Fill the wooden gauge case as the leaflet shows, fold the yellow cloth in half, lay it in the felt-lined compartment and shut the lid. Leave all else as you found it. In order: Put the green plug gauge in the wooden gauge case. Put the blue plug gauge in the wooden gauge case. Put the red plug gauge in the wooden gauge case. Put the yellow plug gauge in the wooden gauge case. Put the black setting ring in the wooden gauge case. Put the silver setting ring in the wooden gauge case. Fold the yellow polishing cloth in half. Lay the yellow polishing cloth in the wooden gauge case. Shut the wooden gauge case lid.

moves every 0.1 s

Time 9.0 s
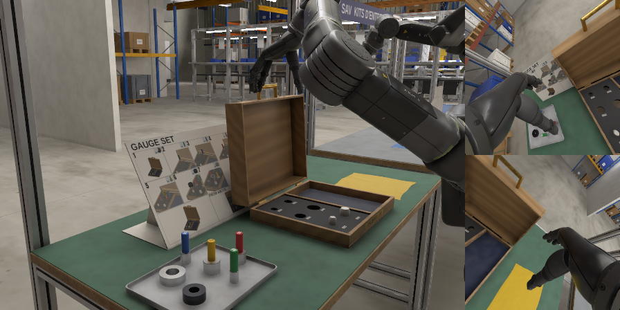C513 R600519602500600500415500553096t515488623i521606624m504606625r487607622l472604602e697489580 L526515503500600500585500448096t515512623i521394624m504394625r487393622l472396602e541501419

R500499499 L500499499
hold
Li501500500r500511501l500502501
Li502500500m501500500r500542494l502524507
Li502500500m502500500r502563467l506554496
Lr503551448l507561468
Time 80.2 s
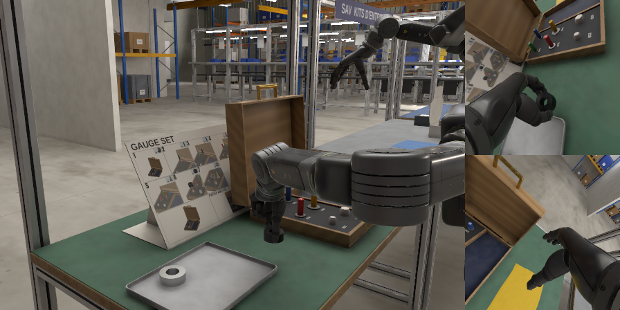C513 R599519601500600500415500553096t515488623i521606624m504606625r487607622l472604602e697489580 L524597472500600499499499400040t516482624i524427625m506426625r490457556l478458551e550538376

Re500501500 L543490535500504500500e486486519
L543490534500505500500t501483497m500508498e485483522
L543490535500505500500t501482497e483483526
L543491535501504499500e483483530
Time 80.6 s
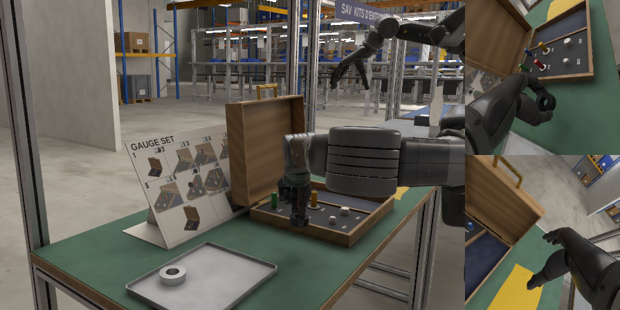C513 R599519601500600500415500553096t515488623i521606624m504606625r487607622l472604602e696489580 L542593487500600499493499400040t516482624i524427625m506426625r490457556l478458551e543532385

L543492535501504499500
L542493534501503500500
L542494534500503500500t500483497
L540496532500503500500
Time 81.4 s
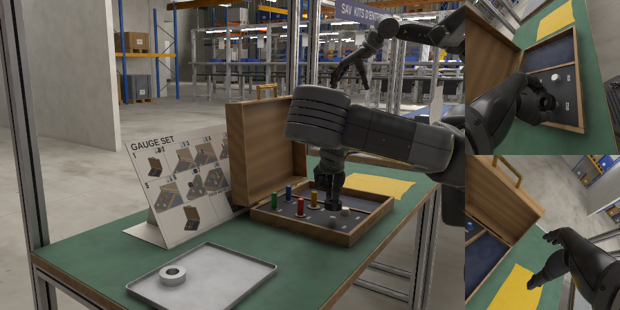C513 R600519602500600500415500553096t515488623i521606624m504606625r487607622l472604602e696489580 L567592508500600499486499401041t515482624i524427625m506426625r490457556l478458551e533521415

L501499500
hold
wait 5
L500499498t500485497m501508498
hold
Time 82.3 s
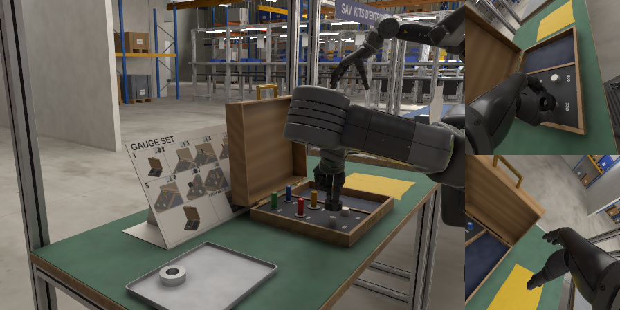C513 R600519602500600500415500553096t515488623i521606624m504606625r487607622l472604602e696489580 L567592508500600500486500401041t515482624i524427625m506426625r490457556l478458551e533521415

L500499498
hold
hold
L501503499
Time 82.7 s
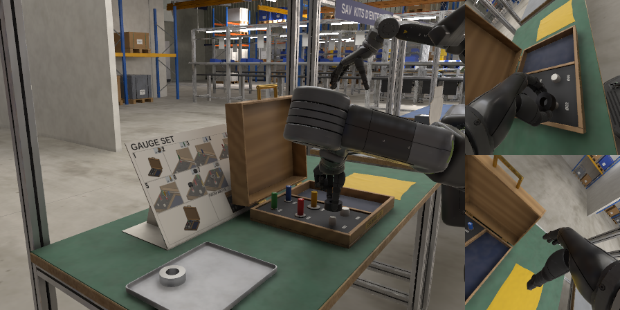C513 R600519602500600500415500553096t515488623i521606624m504606625r487607622l472604602e696489580 L567592508500600500486500401041t515482624i524427625m507426626r490457556l478458551e533522415

L501508499
L501512499
L500513499500500501500
L500514499
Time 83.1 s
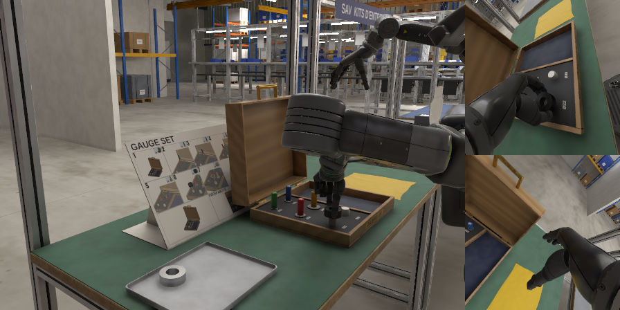C513 R599519602500600500415500553096t515488623i521606624m504606625r487607622l472604602e696489580 L567598508499600499486499401041t515482624i524427625m507426626r490457556l478458551e532525416

L501514499
L500513499
L500511499
L500505499
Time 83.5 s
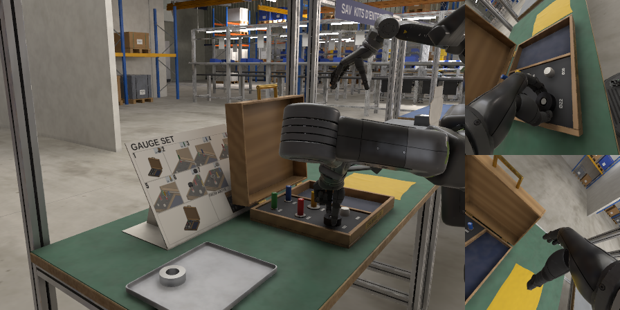C513 R599519602500600500415500553096t515488623i521606624m504606625r487607622l472604602e696489580 L567603508499600499486499401041t515482624i524427625m507426626r490457556l478458551e531529417

hold
hold
L500497499t501489498i499505499m500506498
L500495499t500496500i500502500m500502500
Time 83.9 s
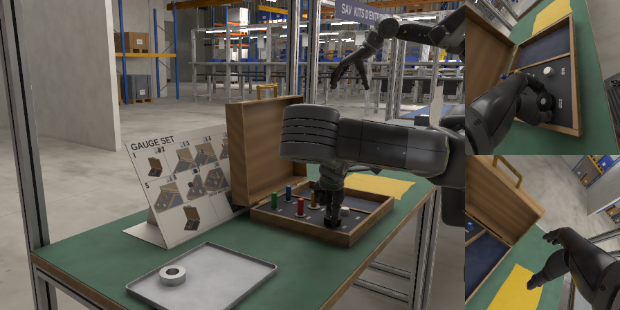C513 R599519602500600500415500553096t515488623i521606624m504606625r487607622l472604602e696489580 L567603508499600499486499401041t515482624i524426625m507425626r490457556l478458551e531529417

L500493499t500501500i500499500m500499500
L500491499t500501500i500499500m500499500
L498486498t500502500i500498500m500498500e503489496
L492481496500499500500t500502500i500498500m500498500e506485490
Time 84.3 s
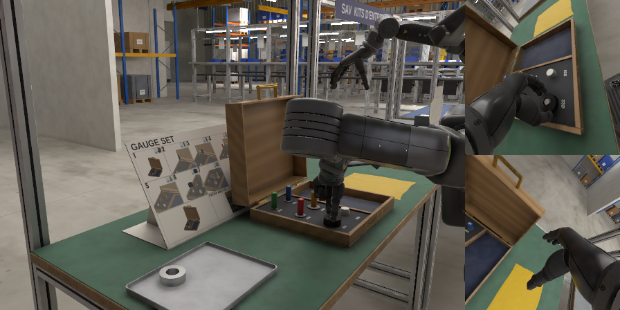C513 R600519602500600500415500553096t515488623i521606624m504606625r487607622l472604602e696489580 L566599507499600500486499401045t515484624i524425626m507424626r490457556l478458551e531526416

L479478492500497500500t500505500i500494500m500494500r500501502l500501502
L465480488500495499500t500510500i500489500m500490500r500503504l500501503
L455483484500495499500t500512500i500487500m500487500r500502507l501502506
L451487480500495500500l501500504
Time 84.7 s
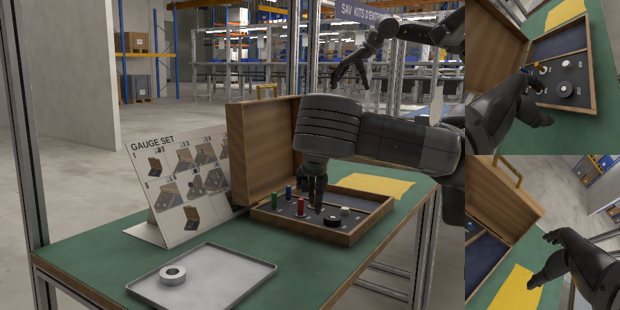C513 R600519602500600500415500553096t515488623i521606624m504606625r487607622l472604602e697489580 L551591502500600500493500400068t515494625i524412626m507412626r490459562l478460555e535524405

L449491478500495500500r500500504l501500502
L449494477500496500500r500500502l500500502
L451497475500496500500r500500502e509511478
L451499474500496501500r500500502e509509479
